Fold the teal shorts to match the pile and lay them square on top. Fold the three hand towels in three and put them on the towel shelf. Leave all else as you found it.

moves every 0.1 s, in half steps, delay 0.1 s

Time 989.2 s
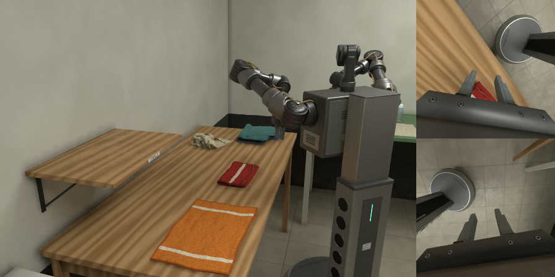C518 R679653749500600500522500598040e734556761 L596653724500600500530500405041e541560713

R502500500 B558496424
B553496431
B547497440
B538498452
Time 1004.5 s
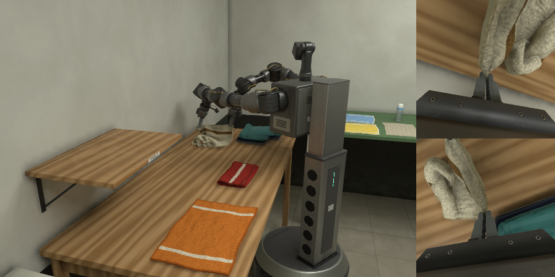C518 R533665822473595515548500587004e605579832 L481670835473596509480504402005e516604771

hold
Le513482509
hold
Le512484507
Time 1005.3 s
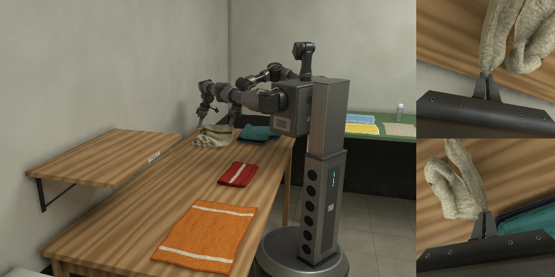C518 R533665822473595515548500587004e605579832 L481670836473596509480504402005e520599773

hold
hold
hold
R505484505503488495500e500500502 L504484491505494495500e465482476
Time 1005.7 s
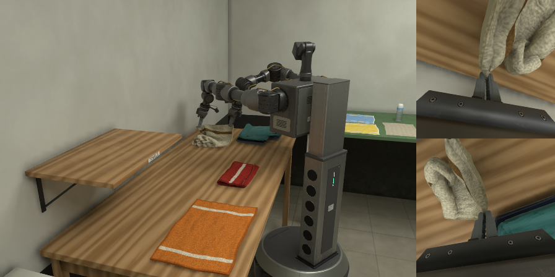C518 R533665822473595515548500587004e605579832 L481670835473596509480504402005e520598774

R511470512508476492500e505466495 L510466483510488489500e440470451
R515460517512470491500 L513454476513486484500e433466447
R515460517514470488500 L514452476513484484500e444468448
R514460515512472489500 L513454476513484484500e451470453
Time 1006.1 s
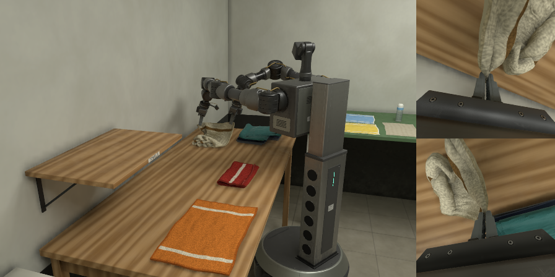C518 R535659825476595517534492594004e606571831 L483663832479597513488511401005e508592764

R515462519512470489500 L514456480513484484500e454468450
R515462519512470489500 L514454480513484484500e459468451
R513462517512470489500 L513454478513484484500e463468454
R512462515512472489500 L513454478513484484500e468470455
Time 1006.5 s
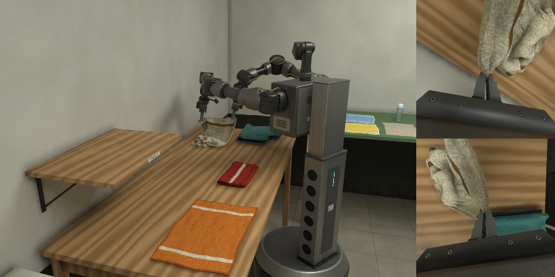C518 R538651829480596521510481598004e608564829 L486653827488597520502521402005e500585754

R515460517512472489500 L513456478510484483500e471472452
R515460517512470489500 L513454478510484483500e474468453
R515462517512470489500 L513454478511484485500e475468451
R513462517512470489500 L513454478513484484500e475470449
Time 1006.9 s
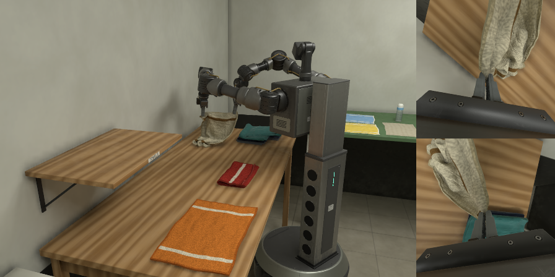C518 R540644832482595524491474596004e610557826 L488645823495596526514526405005e494579744

R513458517512472491500 L512452481513484486500e479468452
R512450514511480493500 L511446487511486493500e490458459
R509442512510488498500 L513442493508488500500e503444470
R509436512510492499500 L516436496507490504500e511436477
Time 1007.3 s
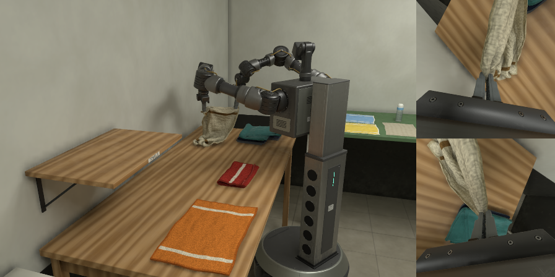C518 R542635835483594528474468591004e613549824 L490635820499594533526532409005e492570736

R511436512510494499500 L515436494508490506500e515434478
R509436510510494499500 L513436495508490506500e515442480
R506438509508492500500 L511438493507490504500e516448483
R506438509508492500500 L511438495505490505500e521448484
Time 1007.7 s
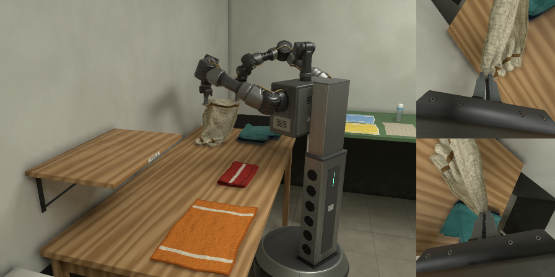C518 R544621837482592534470462587004e617542820 L493622819492592538530538413005e495558732

R507438511510494499500 L511436495506490507500e521450484
R509438510510494499500 L513436495508490506500e519456485
R509438510510492499500 L513436495508490506500e523454484
R507438511510492499500 L511438493508490506500e527450485
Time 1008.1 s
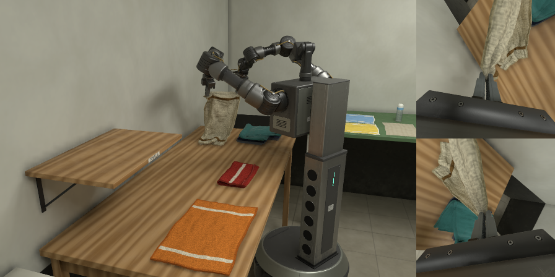C518 R546609839480590539466457583004e621535816 L495609818486590541535543417005e499548728

R507436511510492499500 L511436495508490506500e528454487
R507436511508494500500 L513436495508490506500e528458487
R509438510508494500500 L513438495507490504500e533454485
R509434510509494502500 L513434495507490504500e535452485
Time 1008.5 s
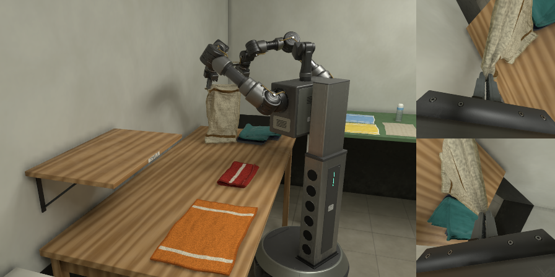C518 R547596841478588543462452579004e625529812 L498596817479587544538549421005e506539725

R508432508509492504500 L513432493507490504500
R510432508507492504500 L513432493507492504500
R510434508507492504500 L515434494507492504500e540458486
R508432508507492502500 L513432495505492505500e544454485
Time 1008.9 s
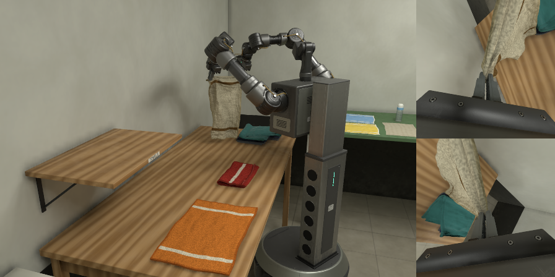C518 R549581843473584547459446573004e630524808 L501581816473584547542554427005e512531722

R508434508507492502500 L513430495505492505500e540462488
R510432508507494504500 L513432493507492502500e532470490
R512438505507494504500 L516438492507492502500
R525458500504494501500 L528458487505494503500
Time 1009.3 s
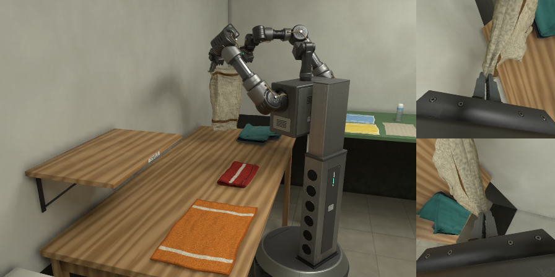C518 R551567844468581549456442569004e634519805 L504567814469581549544558431005e520524720

R539480492502494500500 L543480483502496501500e527478485
R548492488 L551494481500496500500e530476482
R552494487500496500500 L554494478498494500500e531476484
R552496487 L552494478e524482488
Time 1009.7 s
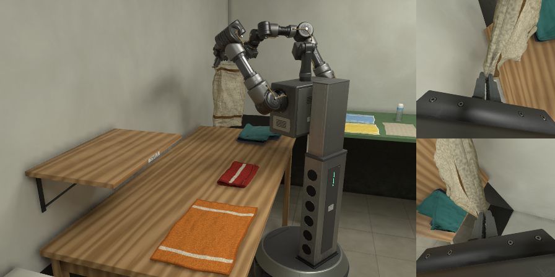C518 R559564842467581548454441567004e644516807 L513564811467581548545559433005e526519717

R550496485500496498500 L552496477500496498500e520484489
R546496486500496498500 L550496477500496498500
R548494486500496498500 L550496477500494498500
R550496487500496498500 L550494479
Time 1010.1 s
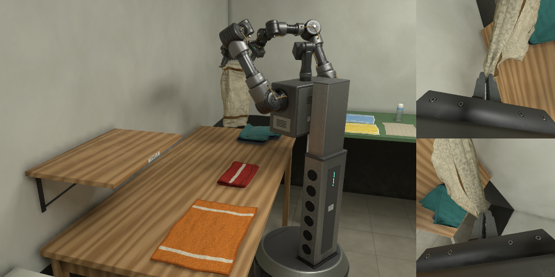C518 R568563840465581547452442566004e655513809 L522564807466581547547558434005e530516715

R548496488 L551494481500496498500e530484488
R531498492 L531498486e524486490
R512500497500500498500
hold
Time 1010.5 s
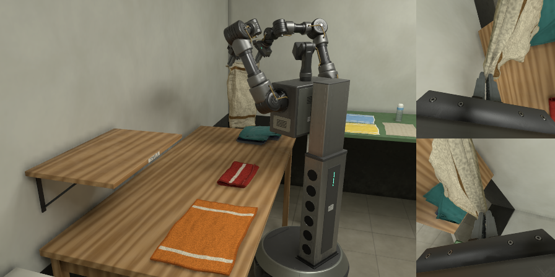C518 R576563838465581546451442565004e662512810 L531563803465582546549558435005e534514713

hold
hold
L502498500 B500500503
B500500513
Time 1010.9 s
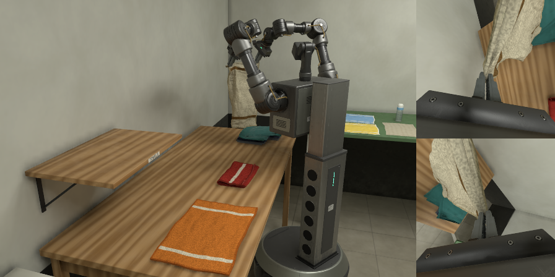C518 R575563838465582546451443565004e661512810 L530563803466582546549558435005e534514713

B500500529
R496500499 L493502496 B500500545
L490502494500498500500 B500500557
R495500497 L492500494 B499500567
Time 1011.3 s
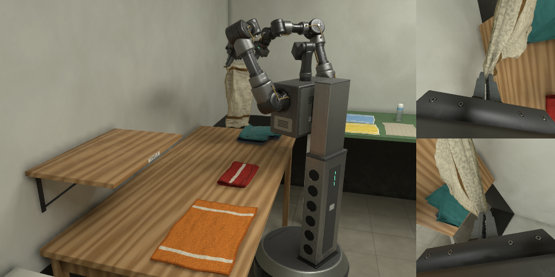C518 R565563832461582542445443560004e650512813 L523563794461582543555558440005e535514701

R500500498 B499500572
B499500573
B499500570
B499500562
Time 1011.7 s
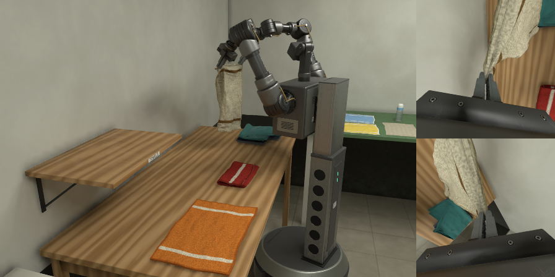C518 R543563814453582533434442548004e631512814 L510563768453582534566558453005e542513681

B499500552
B499500539
B499500523
R505500505 L503500503500500500500
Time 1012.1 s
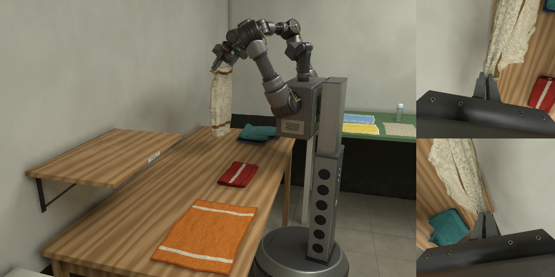C518 R530563799449582526427443537004e619512812 L504563749449582527573558463005e547514670

R504500507 L501500506
L501500504
hold
hold
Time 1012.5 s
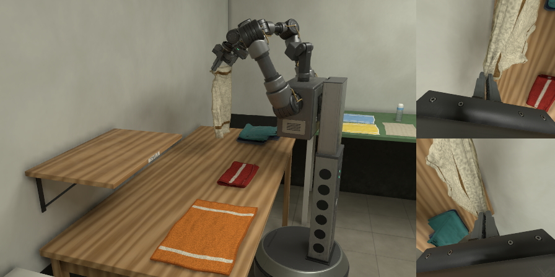C518 R530563800449582526427443538004e620512813 L505563750449582526573558463005e547514670

hold
hold
L500500502
L500500502
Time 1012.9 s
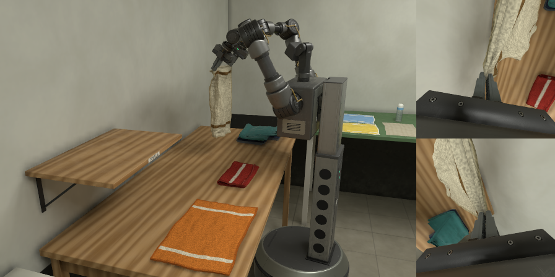C518 R530563800449582526427442537004e620512813 L505563750449582527573558463005e547514670

R500500500
hold
hold
hold
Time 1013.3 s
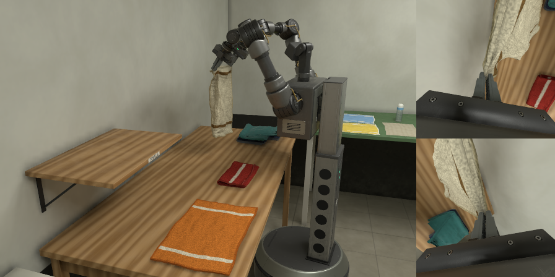C518 R530563800449582526427443538004e620512812 L505563750449582527573558463005e547514670

hold
hold
hold
hold
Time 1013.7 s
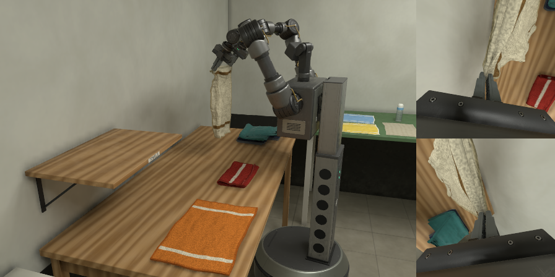C518 R530563800449582526427443538004e619512812 L505563750449582527573558463005e547514670

hold
hold
hold
hold
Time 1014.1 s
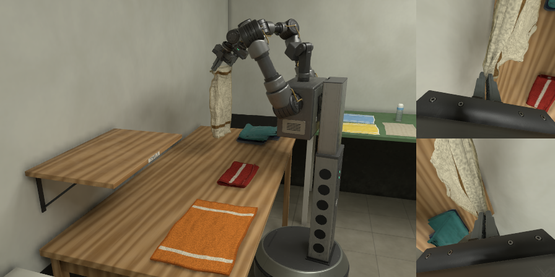C518 R530563800449582526427443538004e619512812 L505563750449582527573558463005e547514670

hold
hold
hold
hold
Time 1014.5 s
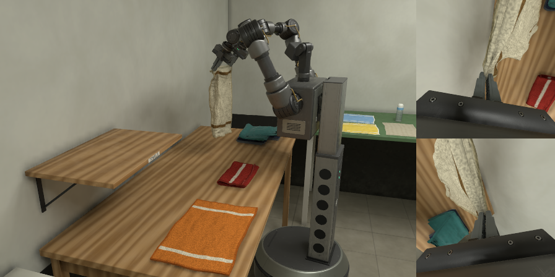C518 R530563800449582526427443538004e619512812 L505563750449582527573558463005e547514670

hold
hold
hold
hold
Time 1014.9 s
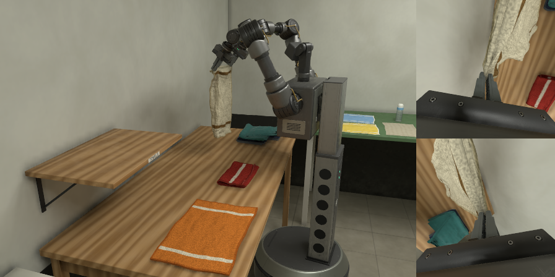C518 R530563800449582526427443538004e619512812 L505563750449582527573558463005e547514670

hold
hold
hold
hold
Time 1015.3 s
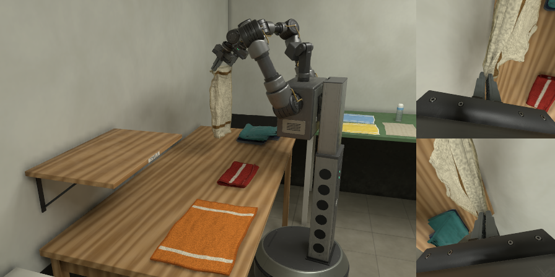C518 R530563800449582526427443538004e619512812 L505563750449582527573558463005e547514670

hold
hold
hold
hold
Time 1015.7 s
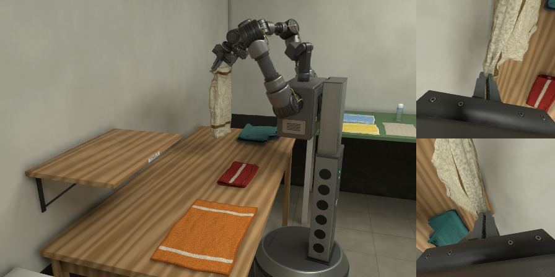C518 R530563800449582526427443538004e619512812 L505563750449582527573558463005e547514670

hold
hold
hold
hold
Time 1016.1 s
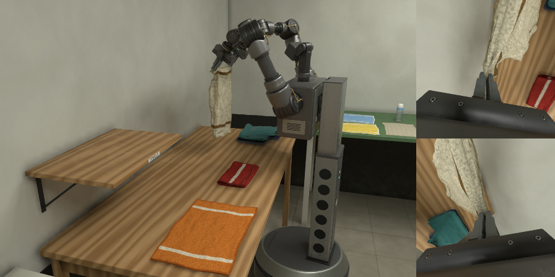C518 R530563800449582526427443538004e619512812 L505563750449582527573558463005e547514670

hold
hold
hold
hold
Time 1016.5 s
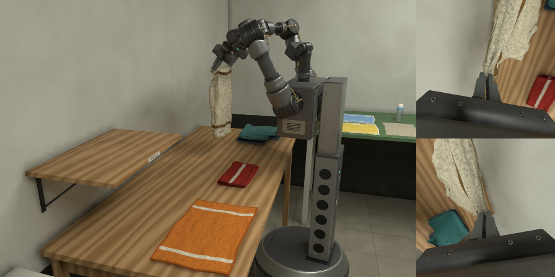C518 R530563800449582526427443538004e619512812 L505563750449582527573558463005e547514670

hold
hold
hold
hold
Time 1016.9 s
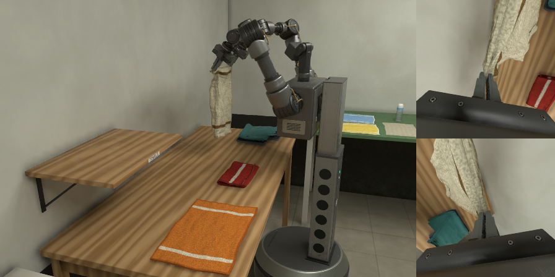C518 R530563800449582526427443538004e619512812 L505563750449582527573558463005e547514670

hold
hold
hold
hold
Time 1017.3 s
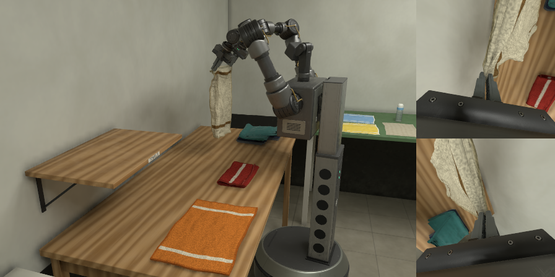C518 R530563800449582526427443538004e619512812 L505563750449582527573558463005e547514670

hold
hold
hold
hold
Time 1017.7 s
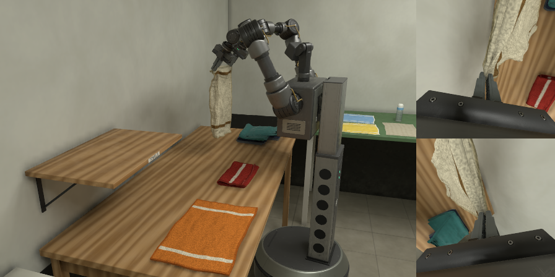C518 R530563800449582526427443538004e619512812 L505563750449582527573558463005e547514670

hold
hold
hold
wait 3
R488508509 L487508507500500502500
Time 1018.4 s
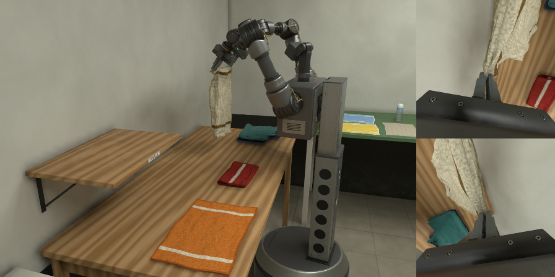C518 R530563800449582526427443538004e619512812 L505563750449582527573558463005e547514670

R475516517502500501500 L475516515
R466522521503500503500 L464522520503500503500
R465522523 L462522522
R466520521501500504500 L466520521503498503500
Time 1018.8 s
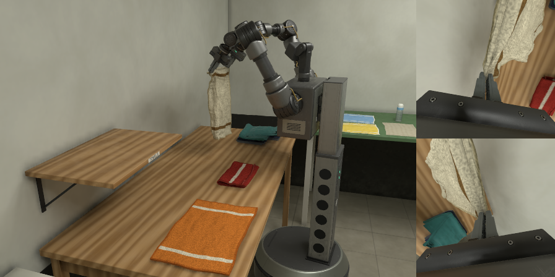C518 R524567804448581527428441537004e615515814 L499567753448581527571559463005e543516673

R470520520503500503500 L470518518503498503500
R470520520503500503500 L470518518
R468520520503500503500 L466518519503500503500
R466520521503500503500 L464520521503500503500
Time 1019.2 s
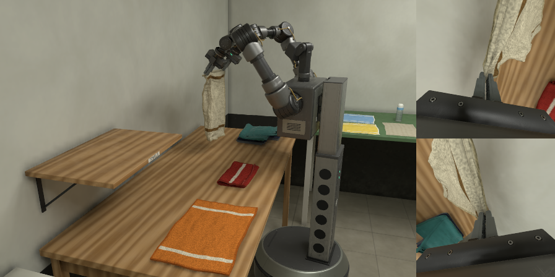C518 R518571808446579528429439536004e610517816 L492571757446579528571561464005e539519677

R466522521503500503500 L464520521503500503500
R468520520503500503500 L468520520501500504500e488510519
R470520520503500503500 L470518518501498506500
R470518520501500504500 L470518518
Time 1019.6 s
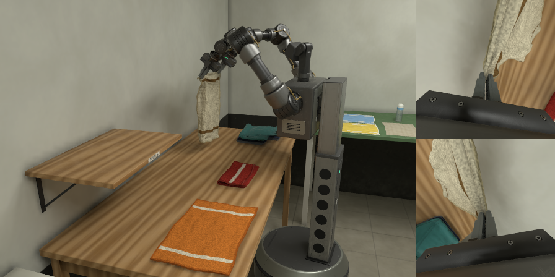C518 R511575812444578529431437536004e605521817 L485575762444578529569563464005e536521681

R470520520501500504500 L468518519503500503500
R470518518 L470520518
R473518515 L472518513
R476516512 L476516510
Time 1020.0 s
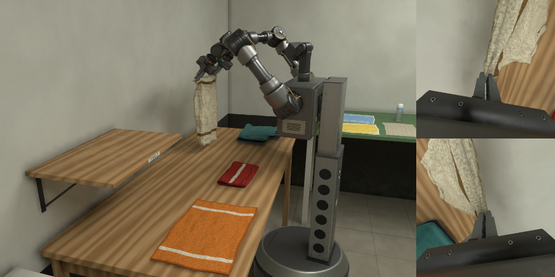C518 R505579815443577529432436536004e601524819 L479579765443577529568564464005e532524685

R480516511 L478514512
R478516512 L478514512
R477516514 L476516512
R477516514 L474516513
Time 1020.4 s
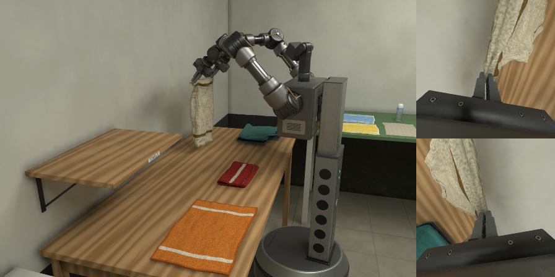C518 R499583818443577529432436536004e597527819 L474583768443577530568564464005e529527687

R476516512 L474518511
R476516512 L476516510
R480518511 L480516511
R493520504502500500500 L493520504500498498500
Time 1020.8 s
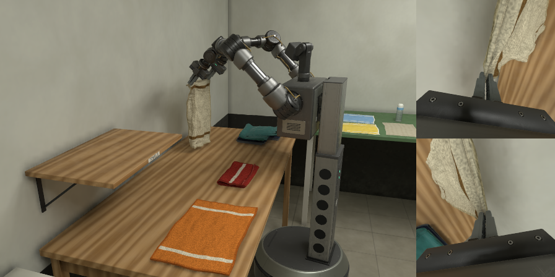C518 R495586820443577529432436536004e593530819 L469586770443577530568564465005e527530691

R508524498500500498500 L507524496
R516526492499500496500 L516526492499500496500e498500492
R522528490499500494500 L522526488499500496500
R526530487499500494500 L525528485499500494500
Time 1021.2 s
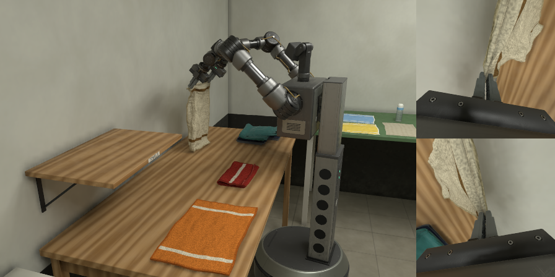C518 R498591819445579529430438536004e593531821 L472592769445578529570562464005e526531690

R530532486496500493500 L529532484498500492500
R533534483496500493500e509498510 L531536484496500493500
R533536483496500493500e508498508 L532536481496498493500
R533534483498500492500 L534534481496498493500
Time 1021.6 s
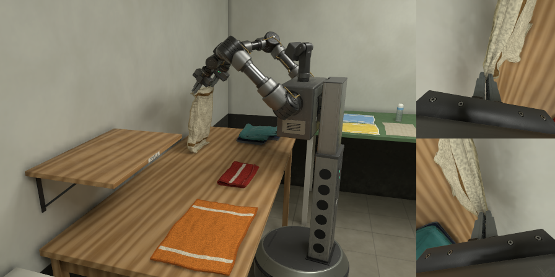C518 R504598816449582527428442538004e594531823 L478598766448581527572558463005e524532687

R535534483498500492500 L534534481496500493500
R533534483496500493500 L531534484496500493500
R533536483496500491500 L531534484496500491500
R533534485496500491500 L533534483496500491500
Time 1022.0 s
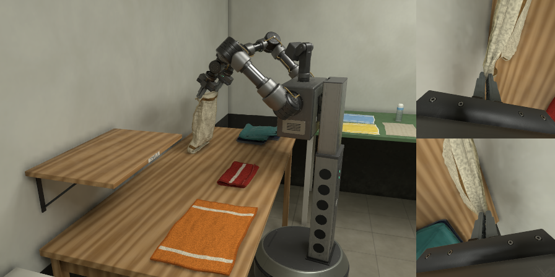C518 R511606812453585524424447539004e595532825 L485606762453585524575553461005e523533686

R533536485498500490500 L534534481496500491500
R533534483498500492500 L532534481496498493500
R532534481496500493500 L532534481496498493500
R533534483496500493500 L532536481496500493500e498502499
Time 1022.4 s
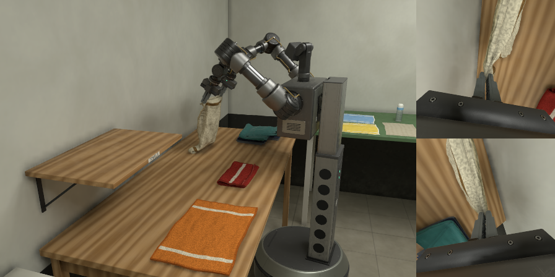C518 R518613808457588522422452541004e595533827 L492614758457588522578548460005e521534685

R533536485496500491500 L533536483496500491500
R533534485496500491500 L533534483496500491500
R535534483496500491500 L532534481496500491500
R535536483496500491500 L532534481496500491500
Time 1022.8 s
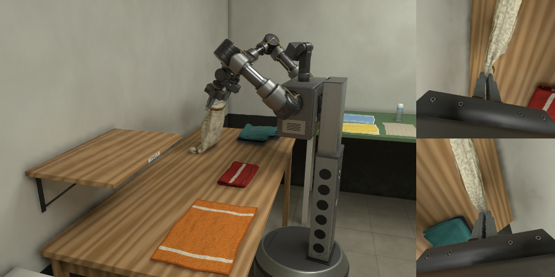C518 R524620806462590520420457542004e594535829 L498620756461590520580544459005e520536684

R537536482495500489500 L534536481495500489500
R537536482495500489500 L536536480493500487500
R535538483495500487500e492508502 L536536480493500487500
R537540482495500487500 L537538482493500489500
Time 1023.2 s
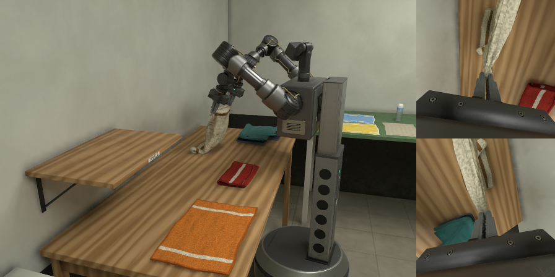C518 R532628801469594516417465543004e592537830 L506628751469594516583535457005e518538684

R537538482495500487500 L535536483495500489500
R534536481495500489500 L534536481495500487500
R535536483495500489500 L536536480493500487500
R537536482495500487500 L536538480493500489500e494512510
